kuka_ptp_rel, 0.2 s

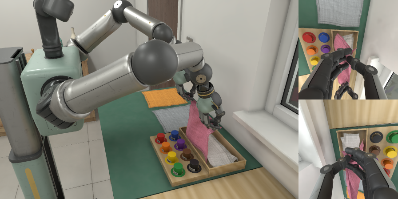R joints 129 38 -125 104 -64 9 -26, 614 -227 217, 34 0 -94, -94 0 -34, 0, tips 0 -2 143, 23 1 144, 0 14 149, -23 -1 143. L joints 128 1 -114 89 -67 18 -3, 594 -39 255, 35 0 -94, 93 -1 35, 0, tips 0 4 142, 23 0 143, 0 -13 148, -23 -4 145. Torso joints 677. Base. Camera 175 -890 721, 23 86 -46, 96 -27 -2

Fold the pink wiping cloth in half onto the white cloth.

R: PTP_REL {A1 0.22, A2 0.24, A3 0.11, A4 0.52, A5 -0.21, A6 -0.02, A7 0.23}
L: PTP_REL {A1 0.27, A2 0.31, A3 0.49, A4 1.05, A5 -0.29, A6 -0.14, A7 0.69}
